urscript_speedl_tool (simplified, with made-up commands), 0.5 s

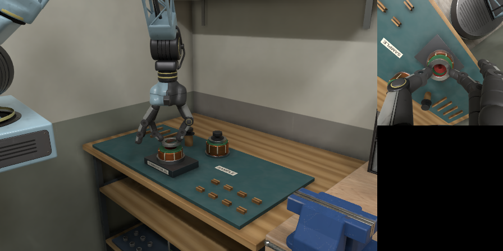R -69 375 1024, 0 100 0, -100 0 4, 38, tips 0 -30 176, 30 96 176, 0 31 178, -30 96 176. Camera 497, -1 32 95, 100 3 0

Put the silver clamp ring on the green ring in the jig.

speedl(in_tool([0.002, 0.004, 0.013, -0.02, 0.00, 0.00]), a=5)
rq_move(216)
set_thumb([0.000, 0.000, 0.000])
set_index([0.000, 0.000, 0.000])
set_middle([0.000, 0.000, 0.000])
set_ring([0.000, 0.000, 0.000])
